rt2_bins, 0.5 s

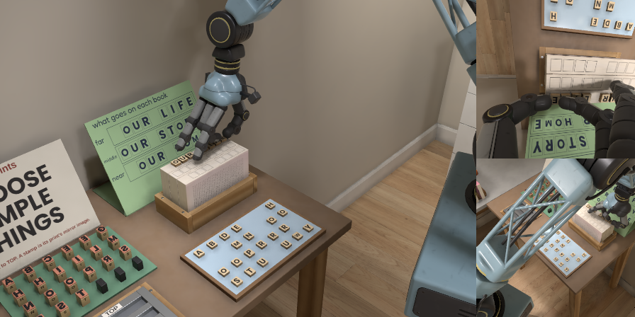R 709 -176 915, 4 14 -99, 28 95 14, 10, tips 0 -18 157, 30 105 171, 0 15 159, -30 107 171. Camera 131 787 1608, 40 -73 -56, -88 -47 -2

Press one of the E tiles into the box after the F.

0 128 128 131 128 128 128 228 128 126 128 128 128 128 128 131 128 128 128 128
